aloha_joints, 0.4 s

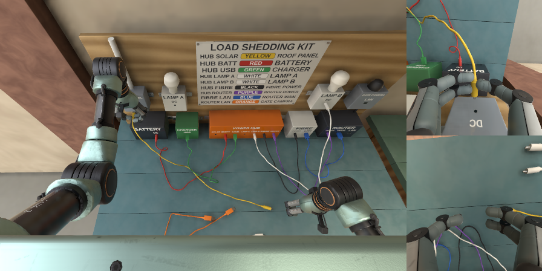R joints -31 32 119 27 -84 -75, 263 -342 78, 0 0 -100, 0 100 0, 36, tips 0 -27 130, 12 26 131, -12 26 131. L joints 32 4 74 3 -108 -90, 574 265 192, -2 0 -100, -1 100 0, 3, tips 0 11 128, 12 -8 130, -12 -10 130. Torso joints 910. Base. Head 0 58. Camera 121 -1 817, 52 0 -85, 0 -100 0
[0.566, 0.066, 1.295, 0.060, -1.883, -1.578, 0.02, 0.000, 0.011, 0.128, 0.012, -0.008, 0.130, -0.012, -0.010, 0.130, -0.541, 0.563, 2.075, 0.475, -1.466, -1.308, 0.28, 0.000, -0.027, 0.130, 0.012, 0.026, 0.131, -0.012, 0.026, 0.131, 0.910, 0.000, 0.000, 0.000, 0.001, 1.020]

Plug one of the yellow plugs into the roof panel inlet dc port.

[0.589, 0.069, 1.261, 0.061, -1.872, -1.598, 0.00, 0.000, -0.007, 0.115, 0.012, 0.007, 0.120, -0.012, 0.007, 0.120, -0.539, 0.562, 2.074, 0.475, -1.467, -1.309, 0.29, 0.000, -0.028, 0.131, 0.012, 0.027, 0.131, -0.012, 0.026, 0.131, 0.910, 0.000, 0.000, 0.000, -0.001, 1.018]
